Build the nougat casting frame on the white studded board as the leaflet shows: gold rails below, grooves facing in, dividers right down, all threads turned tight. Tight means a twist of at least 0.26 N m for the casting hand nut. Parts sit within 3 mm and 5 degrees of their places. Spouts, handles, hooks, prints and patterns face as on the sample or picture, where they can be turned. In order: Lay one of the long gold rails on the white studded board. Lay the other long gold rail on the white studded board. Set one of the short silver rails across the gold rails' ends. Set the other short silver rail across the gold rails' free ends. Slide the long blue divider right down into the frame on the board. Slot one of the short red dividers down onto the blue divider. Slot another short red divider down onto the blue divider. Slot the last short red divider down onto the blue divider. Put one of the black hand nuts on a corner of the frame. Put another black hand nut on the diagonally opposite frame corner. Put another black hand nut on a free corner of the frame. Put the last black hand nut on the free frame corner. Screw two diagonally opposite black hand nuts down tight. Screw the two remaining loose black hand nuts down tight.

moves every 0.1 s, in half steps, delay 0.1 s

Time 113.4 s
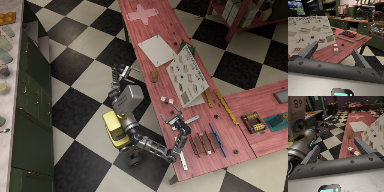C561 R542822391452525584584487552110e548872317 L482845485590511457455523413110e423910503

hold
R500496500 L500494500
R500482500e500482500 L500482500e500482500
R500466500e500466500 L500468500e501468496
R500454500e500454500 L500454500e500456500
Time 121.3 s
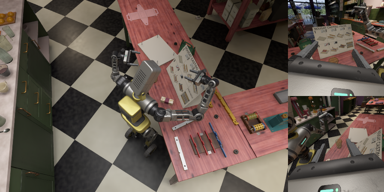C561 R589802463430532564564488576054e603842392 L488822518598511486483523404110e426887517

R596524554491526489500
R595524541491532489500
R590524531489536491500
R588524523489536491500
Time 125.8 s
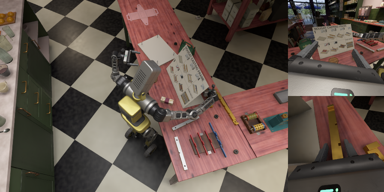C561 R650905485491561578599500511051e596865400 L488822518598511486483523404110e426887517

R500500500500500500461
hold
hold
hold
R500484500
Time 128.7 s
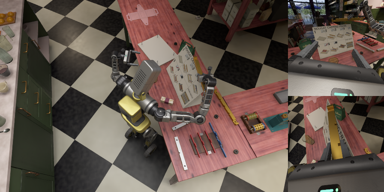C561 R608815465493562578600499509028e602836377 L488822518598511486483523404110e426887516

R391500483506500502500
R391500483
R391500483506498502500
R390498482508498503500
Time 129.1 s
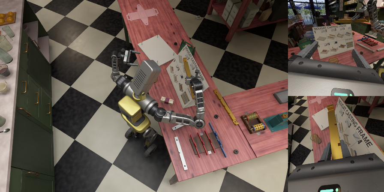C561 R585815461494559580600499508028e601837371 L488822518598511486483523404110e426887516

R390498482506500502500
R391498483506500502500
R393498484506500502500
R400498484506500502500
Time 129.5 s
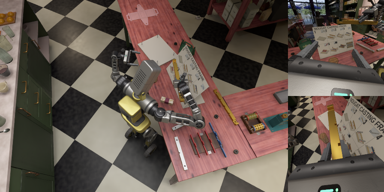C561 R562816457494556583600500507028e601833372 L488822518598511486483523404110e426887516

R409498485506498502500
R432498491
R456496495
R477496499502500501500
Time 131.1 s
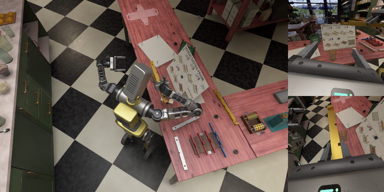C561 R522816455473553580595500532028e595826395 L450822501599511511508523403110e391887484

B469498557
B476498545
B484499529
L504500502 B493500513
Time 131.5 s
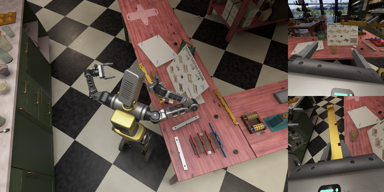C561 R509816451462553575589500545028e590826403 L432822488596511524521523405110e376887463

R503498501 L504500502 B502500510
B511500521
B518501538
B523501552
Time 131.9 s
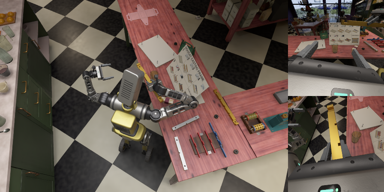C561 R507816458457553573586500551028e591826414 L428822489595511531527523407110e373887460

R498500504 B527502562
B529502568
B529502569
L497500499 B527502565
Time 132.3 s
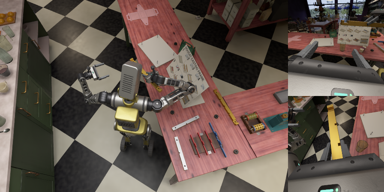C561 R497816477444553563575500567028e588826451 L413822492587511548545523414110e365887453

B524501556
L499500498 B519501543
R501496498 B512500528
L502500500
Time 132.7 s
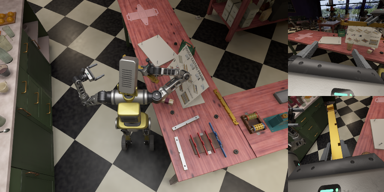C561 R488816490436554555565500576028e582826475 L403822493579511560556523421110e361887447

R503496495
hold
hold
R498498500
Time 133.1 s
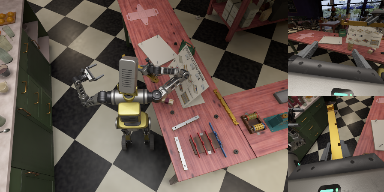C561 R489816489436553555565500576028e582826475 L403822492579511560556523421110e361887447

L500500500
hold
hold
hold
R505500513500506500500
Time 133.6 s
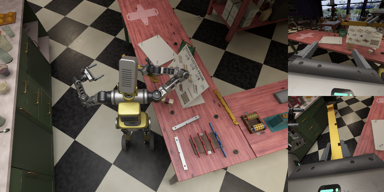C561 R488816489436553555565500576028e582826475 L403822492579511560556523421110e361887447

R510502531500512500500
R516504550500522500500
R521508567500530498500
R526508579498534498500
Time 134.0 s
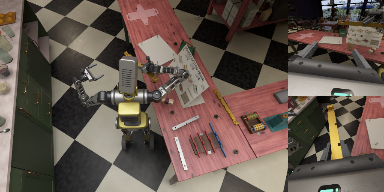C561 R492817499445554564576500565028e581826476 L403822492579511560556523421110e361887447

R527508584498536498500
R529510586498536500500
R529510588500536500500
R530514592498538498500
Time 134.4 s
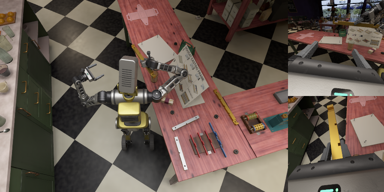C561 R498820518464556575590501543028e579827479 L403822492579511560557523421110e361887447

R529516596498536498500
R527524599498530498500
R527530599498526500500
R524538599500518500500
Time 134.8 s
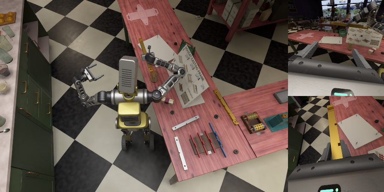C561 R504826539483558580598501520028e574830484 L403822492579511560557523421110e361887447

R519542596500512500500
R516548593498504498500
R514552591e491524508
R511558588500492500500e493526505
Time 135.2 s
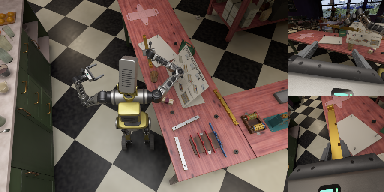C561 R508837560488559579599500515028e572836486 L403822492579511560557523421110e361887447

R509560586500486500500e493528505
R506562582500484500500
R504564581500482500500
R502564581500480500500
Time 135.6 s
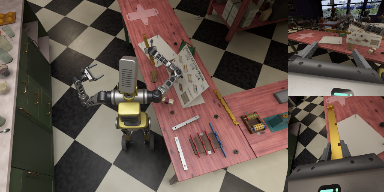C561 R510851578479560577596500526028e569842488 L403822492579511560557523421110e361887447

R504564581500480500500
R504564581500480500500
R503564579500480500500
R502562573500482500500
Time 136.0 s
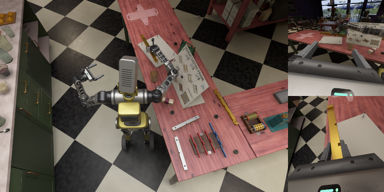C561 R511866596468562572591500541028e560847493 L403822492579511560557523421110e361887447

R501558569500482500500
R500562553502486500500
R499568535502492502500
R500558518
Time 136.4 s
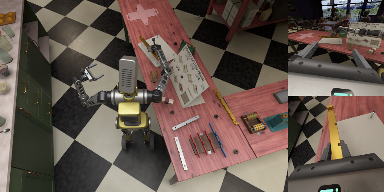C561 R512882608461562568587500550028e546851499 L403822492579511560557523421110e361887447

R497536507
R496516501
R498504498
hold
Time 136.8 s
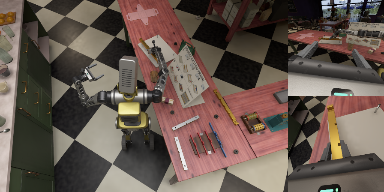C561 R511887609461561568587500550028e544853499 L403822492579511560556523421110e361887447

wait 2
R500496500
hold
R500498500
R502502502
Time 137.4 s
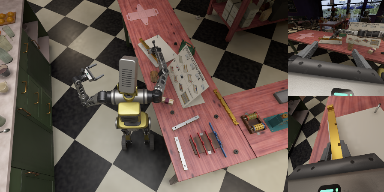C561 R512888609460561568587500550028e543853500 L403822492579511560556523421110e361887447

R502506502502498500500
R502508500
R500508500500500500500
R500508500
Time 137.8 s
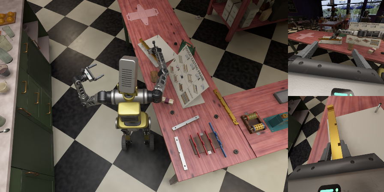C561 R512889609460561568586500551028e542853500 L403822492579511560556523421110e361887447

R498506500
R502506500498500502500
R502504500496500503500
R502504502496500503500
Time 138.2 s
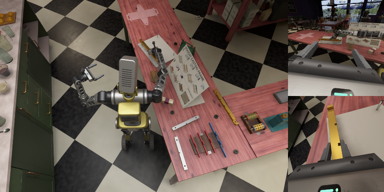C561 R512892609459562567586502550028e540853500 L403822492579511560556523421110e361887447

R500504502496500503500
R500504500496500501500
R502506500
R502508500
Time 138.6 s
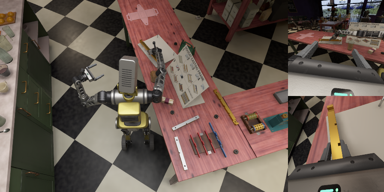C561 R512893609459563565586504550028e537852501 L403822492579511560556523421110e361887447

R502512500
R502514500
R502510500
R502504500
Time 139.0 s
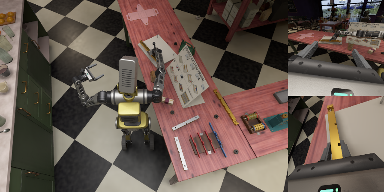C561 R512896609459563565586504550028e535853501 L403822492579511560557523421110e361887447

hold
hold
R502506500504500499500
R500512498507500497500
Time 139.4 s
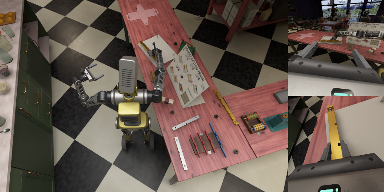C561 R512897609459563566586504550028e536853501 L403822492579511560556523421110e361887447

R500516498507500497500
R500516500504500497518
hold
R500502498
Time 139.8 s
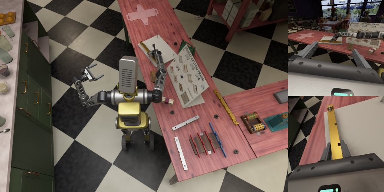C561 R512900609461561568586500550046e537856500 L403822492579511560556523421110e361887447

R500504498
hold
hold
hold
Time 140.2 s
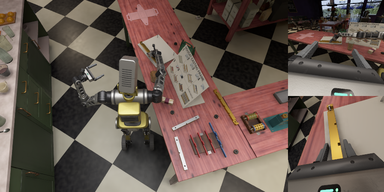C561 R512900609461562568586500550046e537856500 L403822492579511560556523421110e361887447

hold
R500484500
R500464500
R502436500
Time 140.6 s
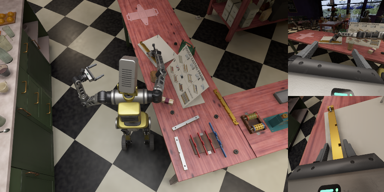C561 R512896609461562568586500550046e539855500 L403822492579511560556523421110e361887447

R500418498
R500402500
R500396500
R500390500
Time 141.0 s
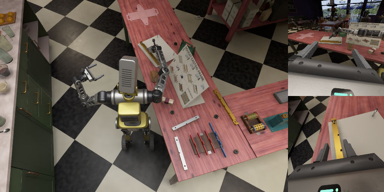C561 R512877609461562568586500550046e544847500 L403822492579511560556523421110e361887447

R500392500
R498402500
R498416500
R500438500
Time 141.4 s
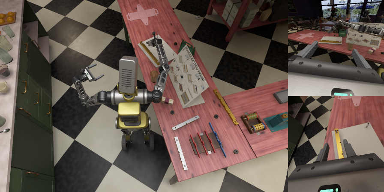C561 R512855609460562568586500550046e543836502 L403822492579511560556523421110e361887447

R500460500
R500482500
hold
hold
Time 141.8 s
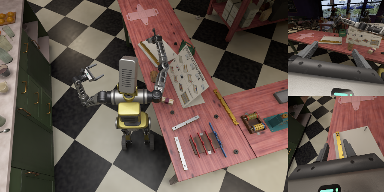C561 R512850609460562568586500550046e542833502 L403822492579511560556523421110e361887447

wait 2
B500500505
B500500518
R498500500 B500500536
R494500501 L498500498 B500500551
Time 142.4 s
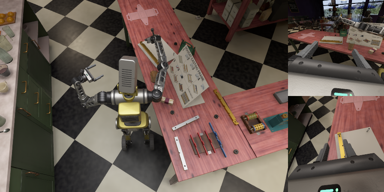C561 R502850611457562566584500555046e537833506 L399822489576511564561523424110e359887442

L496500499 B500500559
B500500559
R500500500 B500500550
R502500500 L502500500 B500500535
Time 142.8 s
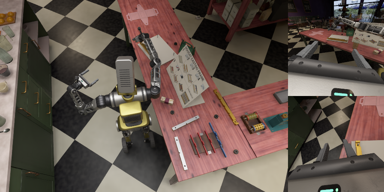C561 R468850614446562558573500568046e521833516 L388822476564511576573523435110e357887423

B499500516
R508500500 L504500502 B494500503
B483500498
B469500499
